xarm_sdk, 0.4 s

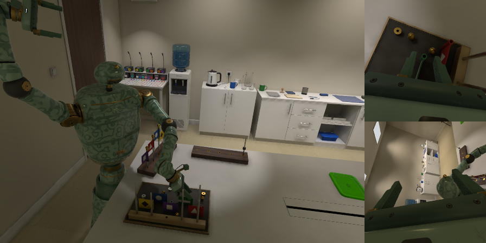R 207 -246 894, 25 95 -21, 46 -31 -84, 110. L 656 111 94, 45 46 -76, 72 -69 0, 37. Base. Camera 1275 -552 901, -66 63 -40, 68 73 3
right.set_servo_cartesian([207.4, -246.3, 894.2, -104.2, -30.5, -7.4])
right.set_gripper_position(850)
left.set_servo_cartesian([656.3, 111.4, 94.3, 179.8, -40.2, 46.3])
left.set_gripper_position(285)
base.move(0.0, 0.0, 0.0)

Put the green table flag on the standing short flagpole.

right.set_servo_cartesian([207.5, -246.4, 894.1, -104.2, -30.5, -7.4])
left.set_servo_cartesian([660.3, 116.2, 74.7, 179.8, -40.2, 46.3])
base.move(0.1, 0.0, 0.0)
